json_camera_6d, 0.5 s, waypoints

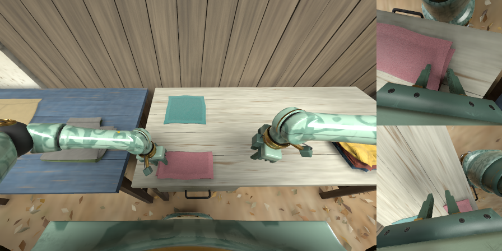R 257 104 488, -1 50 87, -27 83 -49, 29. L -130 177 598, 22 59 77, -98 12 18, 40. Base. Head 0 52. Camera 1380, 0 -61 -79
{"right": {"position": [0.257, 0.104, 0.488], "rotation": [0.964, 0.237, -0.123, -0.266, 0.833, -0.486], "gripper": 0.029}, "left": {"position": [-0.130, 0.177, 0.598], "rotation": [-0.015, 0.795, -0.606, -0.976, 0.121, 0.183], "gripper": 0.040}, "base": [0.000, 0.000, 0.000], "head": [-0.001, 0.909]}

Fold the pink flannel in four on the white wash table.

{"right": {"position": [0.257, 0.104, 0.488], "rotation": [0.964, 0.237, -0.123, -0.266, 0.833, -0.486], "gripper": 0.029}, "left": {"position": [-0.130, 0.179, 0.601], "rotation": [-0.016, 0.796, -0.605, -0.976, 0.120, 0.184], "gripper": 0.037}, "base": [0.000, 0.000, 0.000], "head": [0.000, 0.909]}
